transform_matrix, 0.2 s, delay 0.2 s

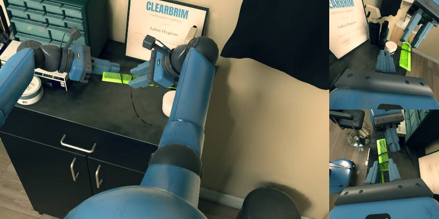R 693 -13 174, 4 73 -68, 95 18 26, 26. L 730 63 146, 41 -85 -34, -90 -44 1, 2. Camera 14 -237 935, 61 12 -78, 28 -96 6
right matrix: -0.313 0.949 0.042 0.693 0.659 0.185 0.729 -0.013 0.684 0.256 -0.683 0.174; gripper: 0.026
left matrix: 0.153 -0.899 0.410 0.730 -0.303 -0.438 -0.846 0.063 0.940 0.006 -0.340 0.146; gripper: 0.002

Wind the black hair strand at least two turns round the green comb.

right matrix: -0.314 0.948 0.043 0.692 0.658 0.185 0.730 -0.013 0.684 0.258 -0.682 0.175; gripper: 0.000
left matrix: 0.155 -0.898 0.412 0.661 -0.306 -0.440 -0.844 0.053 0.939 0.005 -0.343 0.124; gripper: 0.006
